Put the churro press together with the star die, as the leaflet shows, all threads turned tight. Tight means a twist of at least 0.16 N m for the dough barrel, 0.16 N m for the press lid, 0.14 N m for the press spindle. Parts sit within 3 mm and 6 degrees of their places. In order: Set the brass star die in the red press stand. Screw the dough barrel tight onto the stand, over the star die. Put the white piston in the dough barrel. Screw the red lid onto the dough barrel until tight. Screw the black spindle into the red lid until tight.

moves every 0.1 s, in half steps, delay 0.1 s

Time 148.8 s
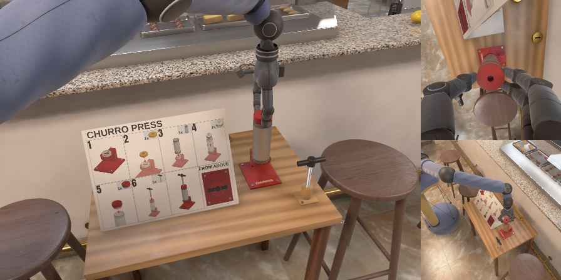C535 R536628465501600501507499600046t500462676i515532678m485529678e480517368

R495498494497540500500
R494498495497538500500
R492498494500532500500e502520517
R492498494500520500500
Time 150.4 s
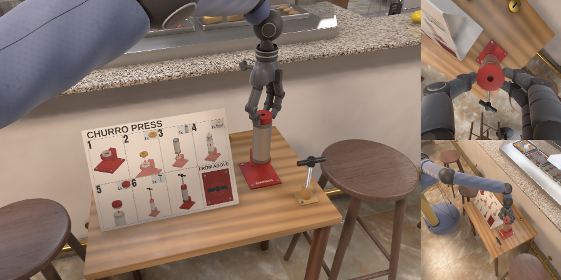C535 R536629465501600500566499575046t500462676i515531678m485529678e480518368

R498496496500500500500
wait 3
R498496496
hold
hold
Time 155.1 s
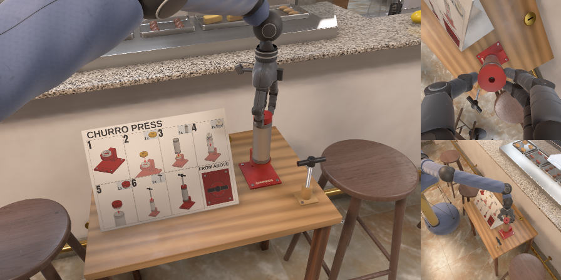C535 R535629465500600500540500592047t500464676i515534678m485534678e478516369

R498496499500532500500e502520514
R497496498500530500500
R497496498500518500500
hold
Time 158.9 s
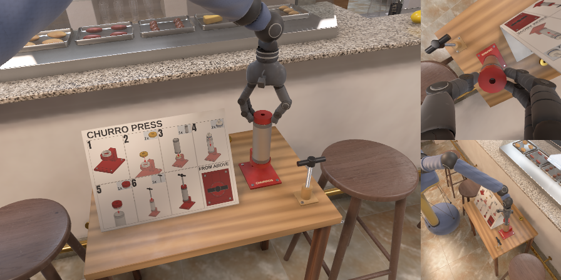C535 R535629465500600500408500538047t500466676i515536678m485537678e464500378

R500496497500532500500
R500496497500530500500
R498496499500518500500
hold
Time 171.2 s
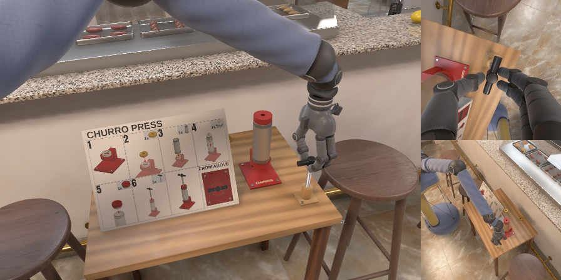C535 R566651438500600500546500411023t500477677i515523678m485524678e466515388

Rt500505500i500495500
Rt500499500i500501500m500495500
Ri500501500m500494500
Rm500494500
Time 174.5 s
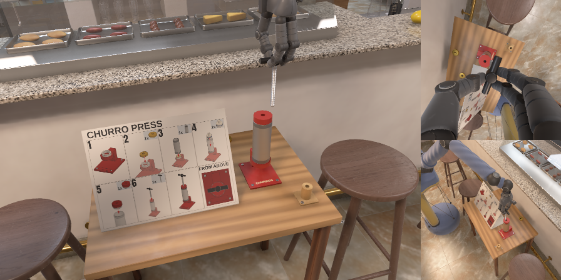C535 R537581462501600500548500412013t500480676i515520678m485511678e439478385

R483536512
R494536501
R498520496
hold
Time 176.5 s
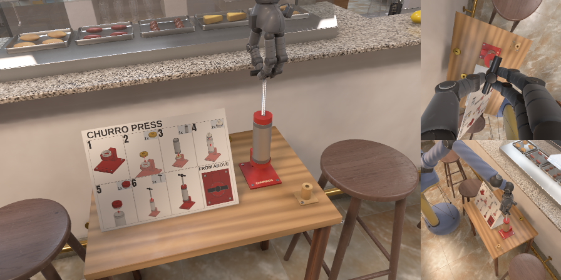C535 R533592465500600500548500412013t500480676i515520678m485511678e437480389

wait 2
R498496499500502500500
R498496499500514500500
R500496497500532500500
R500498500500560500500
R499500502498584499500
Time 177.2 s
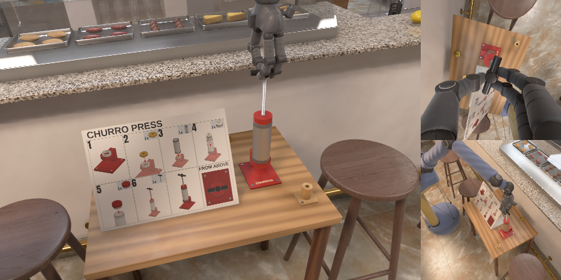C535 R533592465500600500532500405013t500480676i515520678m485512678e438480387

R499500502498594499500
R500500503498596499500
R502500501500596500500
R502500501498596499500
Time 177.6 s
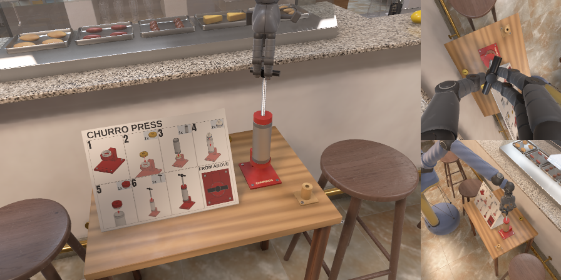C535 R533592466500600500465500406012t500481676i515520678m485512678e442479383

R502498501498596499500
R502498501498596499500
R503496500498596499500
R503496500498596499500
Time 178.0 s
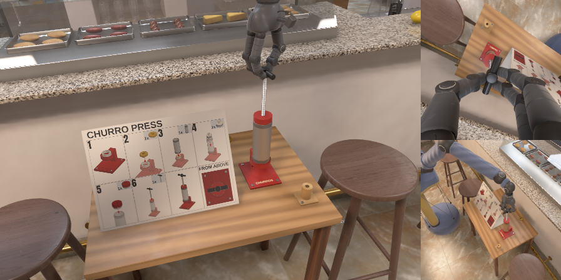C535 R534592467500600500417500444012t500481676i515520678m485512678e446481380

R503494500498596499500
R501494498500594500500
R501494498500584500500
R502492497498568499500
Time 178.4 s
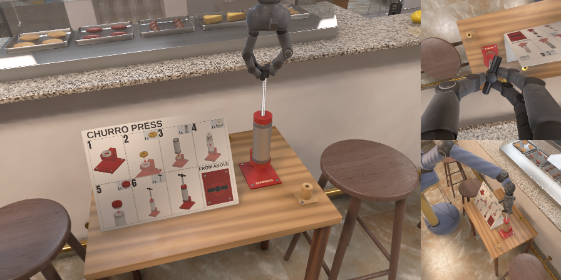C535 R535592467500600501402500519013t500481676i515520678m485512678e452485377

R500492497498540499500
hold
hold
R495494496t500508497i500493497m500494497
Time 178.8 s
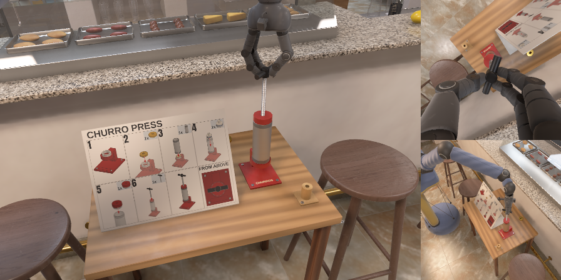C535 R535592467500600500409500543013t500480676i515520678m485512678e453486377

R493494492t500503499i500498499m500498499
R485494486t500499500i500501500m500501500
R477496480t500498500i500502500m500502500
R463496477t500498499i500504500m500504500
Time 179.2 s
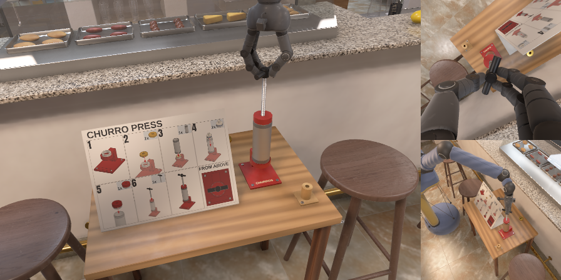C535 R535592466500600500409500542015t500478677i515520678m485512678e453485376

R451498478t500499499i500505500m500505500
R443498486t500493499i500511500m500518500e494486488
R438498496t500483499i500518500m500524500
R443498512t500473498i500522500m500527500
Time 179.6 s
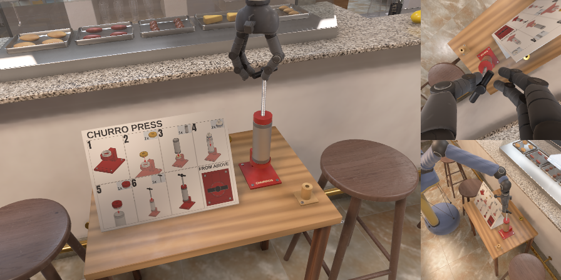C535 R526592462501600500410500543030t500470677i515526678m485520678e452479369

R453500529t500476498i500515500
R472500544t500484498
R488498552
R512498550t500497500
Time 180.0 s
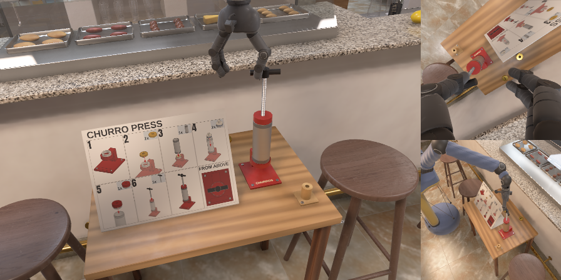C535 R516593468500600500410500543080t500443675i515546678m485545678e449478372

R533496545t500498500
R549500528t500499501
R558500506t500500501
R555496484t500501501
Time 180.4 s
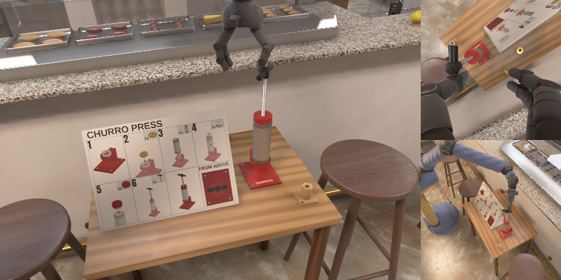C535 R521593478500600499410500543080t500444675i515546678m485546678e448485383

R547494465t500502501
R529494449t500502501
R510496444t500503501
R488496443
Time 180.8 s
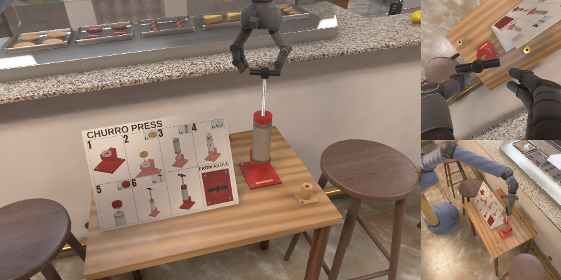C535 R532593473500600500409500542077t500447676i515546678m485546678e452487381

R470498450t500502500
R454498465
R443496482t500502500
R444496505
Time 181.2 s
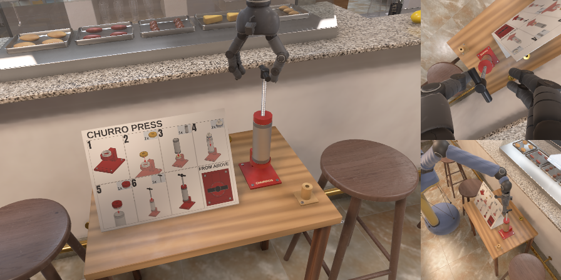C535 R527593463500600501409500542075t500449677i515546678m485546678e453480370

R449496524t500502500e486504525
R462500539e487516543
R480498550t500503500e492528554
R506498552e497540563
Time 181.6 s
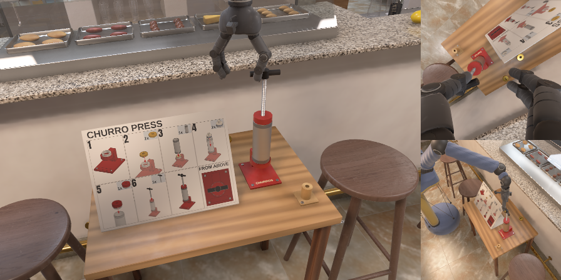C535 R516593469500600500409500542075t500449677i515546678m485546678e449479374

R525496547e500548563
R541498532e506550555
R551498516
R553496493
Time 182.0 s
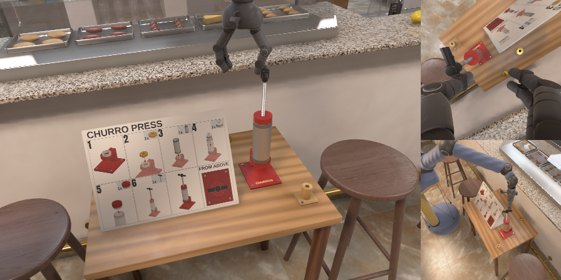C535 R521594478500600499409500543071t500452677i515546678m485546678e448484382

R549496472t500498500
R535496454
R517496445t500497500
R495496441
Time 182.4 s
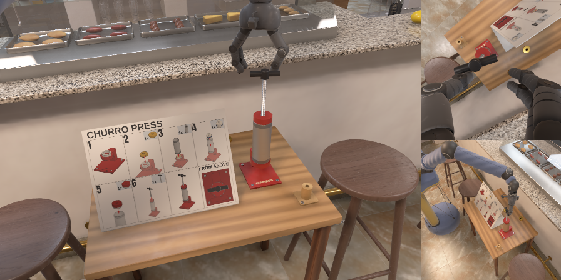C535 R531594474500600500409500542072t500452677i515546678m485546678e451487382

R476496446t500497500
R458496460t500498499
R447496477
R444496498
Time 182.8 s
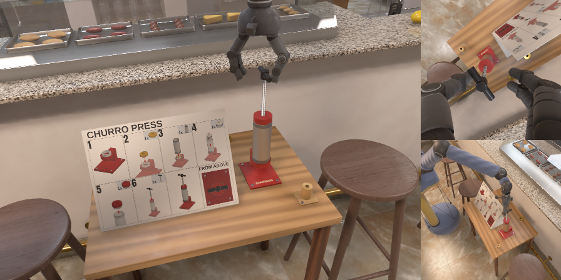C535 R527594463500600501409500542075t500449677i515546678m485546678e453481370

R445498516t500501500
R458498536t500502500
R474498548t500503500
R497498553
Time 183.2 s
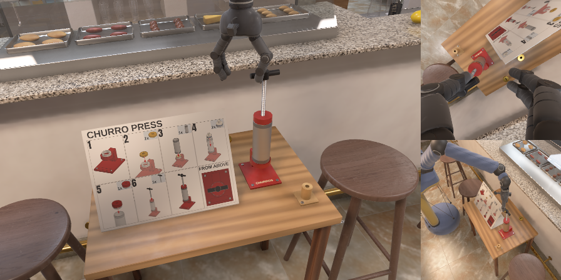C535 R517594466501600500409501542077t500447676i515546678m485546678e451478370

R518498549t500503501
R538498536
R549496522t500501501
R554496498
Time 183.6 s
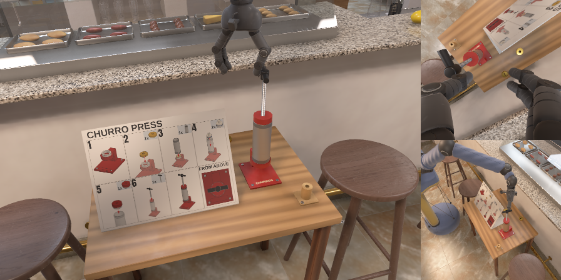C535 R521594478500600499410500543072t500452677i515547678m485546678e449486383

R551498479t500499500
R540496460t500498500
R524496448t500497500
R501496443
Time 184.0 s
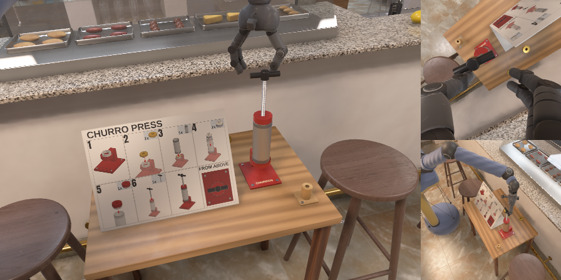C535 R531595475500600500409500542071t500452677i515547678m485546678e452488382

R482496444t500497500
R462494454e501478466
R449496468e495480476
R442498491t500500499e493488492
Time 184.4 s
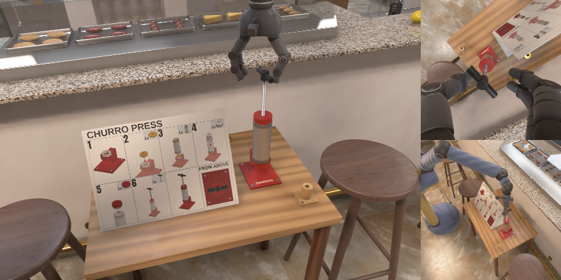C535 R528595464500600501409500542075t500449677i515547678m485546678e453482371

R443496512e493498510
R456498532e493512530
R470500543t500502500e492522547
R491498551t500503500
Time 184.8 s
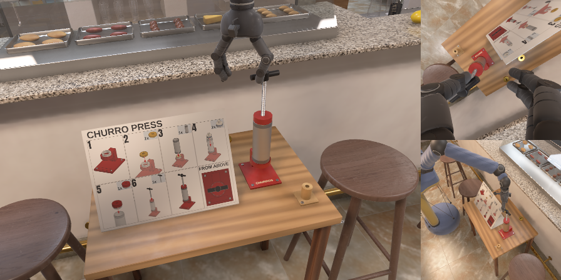C535 R517595466501600500409501542076t500448676i515547678m485546678e451478370

R508498552
R530498543t500503500
R544498528
R546496510
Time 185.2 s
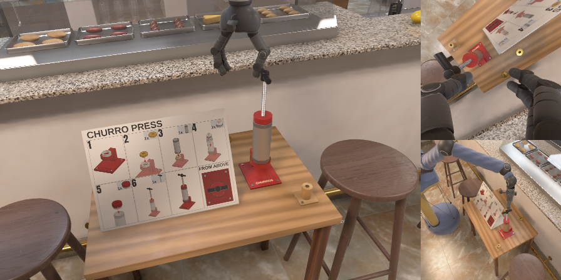C535 R519595477500600499410500543072t500451676i515547678m485546678e449484381

R539496495
R530496487t500498501
R520494487
R514496485t500494501
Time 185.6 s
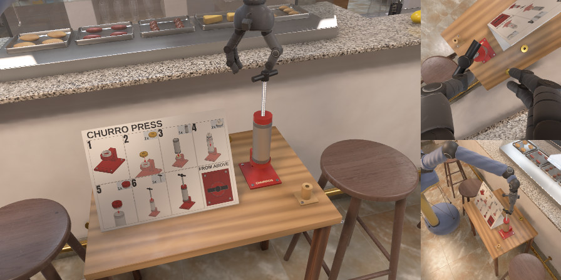C535 R527595478500600500409500542069t500455676i515547678m485546678e450489384

R511498486t500492501
R508498486t500491500
R507498488t500489500
R504498491500502500500t500488500
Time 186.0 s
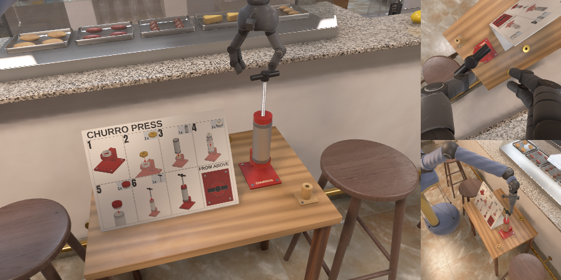C535 R529595477500600500409500542067t500456676i515547678m485546678e451489384

Rt500487500
Rt500486500
Rt500485501
R500496493
R495490496t500485500
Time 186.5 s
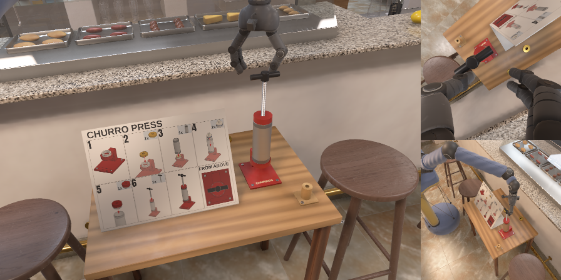C535 R530595477500600500409500542070t500454676i515547678m485546678e451489384

R493480500t500485500
R494458498
R496432495
R495414494
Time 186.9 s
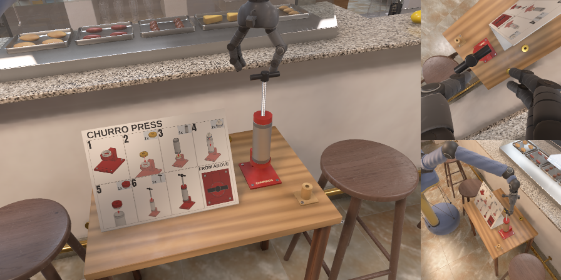C535 R529592477499600500409499542078t500446677i515547678m485546678e450488384

R495414496t500505500
R497432500t500511500
R498456499t500512500
R498476499
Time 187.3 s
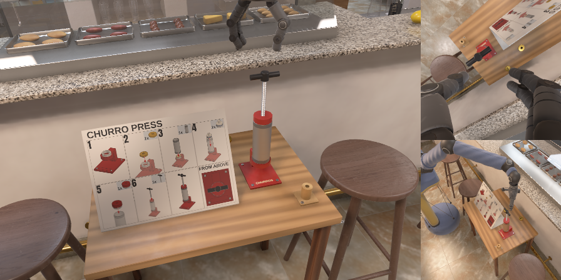C535 R529575477500600500410500543079t500445677i515547678m485546678e445483385

hold
hold
hold
R498496496
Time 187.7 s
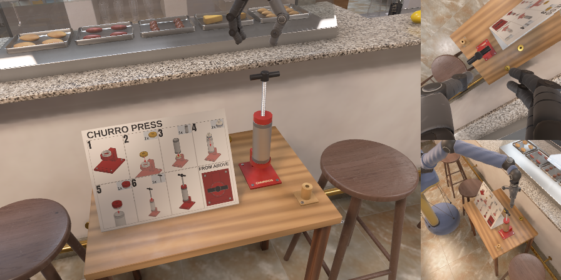C535 R529573477500600500410500543072t500452677i515547678m485546678e443482385

hold
hold
hold
hold
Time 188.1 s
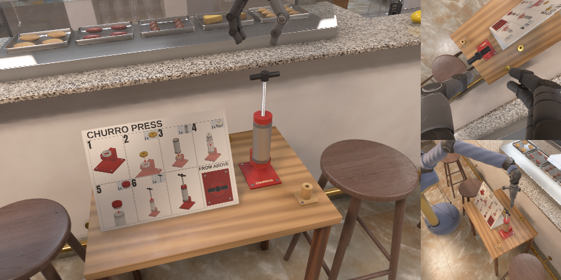C535 R529573477500600500410500543072t500452677i515547678m485546678e443482385

hold
hold
hold
hold
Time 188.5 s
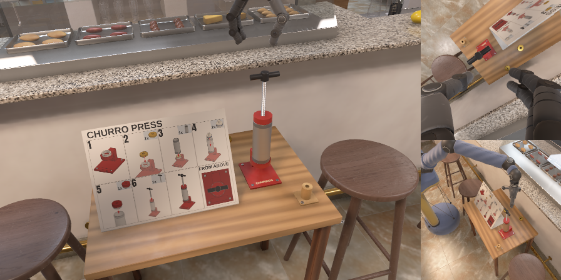C535 R529573477500600500410500543072t500452677i515547678m485546678e443482385

done
